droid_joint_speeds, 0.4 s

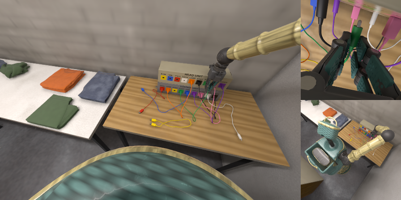R joints 133 21 23 99 -43 -48 30, 778 -199 187, 1 0 -100, 7 -100 0, 13. Torso joints 677. Base. Camera 126 23 702, 62 19 -76, 30 -96 0

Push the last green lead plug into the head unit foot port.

[-0.05, -0.01, 0.00, -0.05, 0.01, 0.00, -0.02, 1.00, 0.000, -0.001, 0.000, -0.001]
